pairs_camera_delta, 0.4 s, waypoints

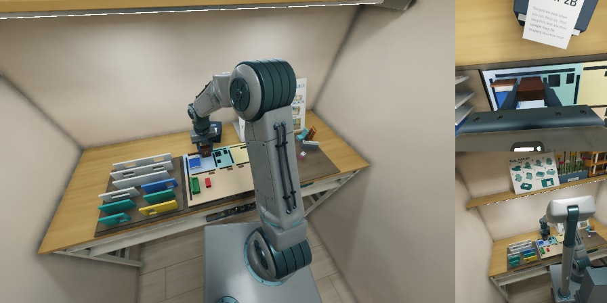R -110 -12 754, 0 65 76, 96 -20 17, 48. Base. Camera 645, 0 -65 -76

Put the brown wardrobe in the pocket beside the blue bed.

position x=+0 y=+1 z=+0 grip=+15 | base forward=+0 left=+0 turn_left=+0.0
